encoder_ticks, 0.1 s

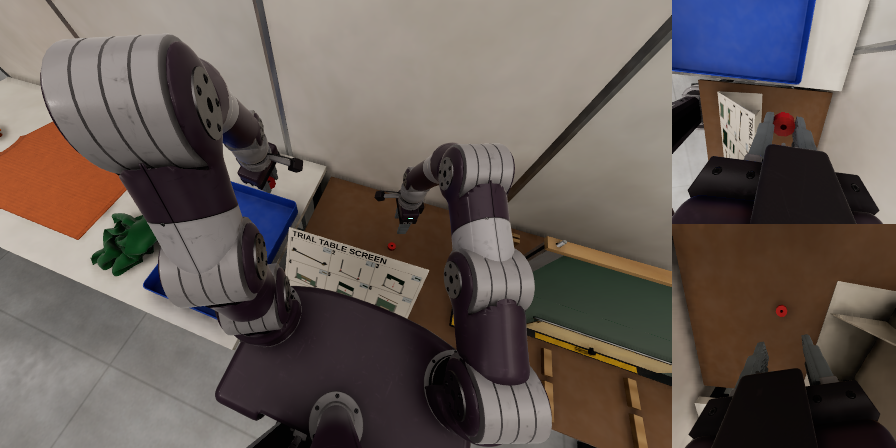R joints -21 65 -7 91 -1 31 91, 494 -20 936, -1 -1 -100, -93 -36 1, 50. L joints 28 0 10 130 -1 23 61, 349 341 1161, 24 13 -96, 97 -4 24, 29. Torso joints 831. Base. Camera 5 25 1690, 47 18 -86, 35 -93 0
1805,2789,1968,3084,2039,2404,3081,50,2362,2052,2162,3528,2038,2313,2748,29,831,0,0,2048

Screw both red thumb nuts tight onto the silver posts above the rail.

1804,2867,1991,3032,2039,2348,3082,50,2362,2052,2162,3528,2039,2314,2747,0,831,0,0,2048
